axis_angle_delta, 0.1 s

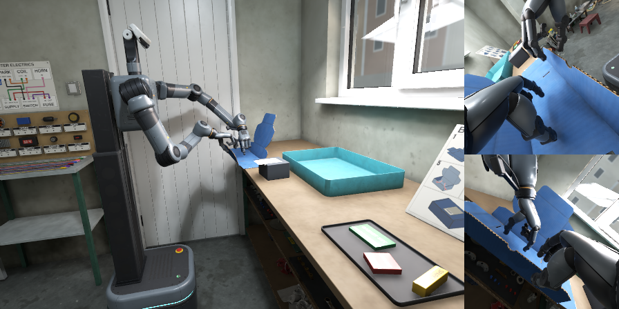R 513 111 878, 38 5 -93, 92 10 38, 35, tips 17 22 124, 26 73 125, 6 73 124, -13 40 66. L 614 203 831, 6 -3 -100, -1 100 -3, 48, tips 17 -2 124, 28 -90 125, 6 -44 75, -13 -40 67. Base. Camera 274 -1329 1192, 16 96 -23, 98 -18 -6

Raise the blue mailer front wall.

right position: 0.2 0.0 -0.7; rotation: -0.26 0.86 -0.44 5.3; gripper: 2.7; thumb: 0.1 0.9 -0.2; index: -0.1 -0.5 -0.1; middle: 0.0 -0.4 0.0; ring: 0.0 0.0 -0.1
left position: -0.1 0.0 0.0; rotation: -0.25 -0.71 -0.66 0.1; gripper: 4.9; thumb: 0.0 0.0 0.0; index: 0.0 0.0 0.0; middle: 0.0 0.0 0.0; ring: 0.0 0.0 0.0
base: 0.0 0.0 0.0
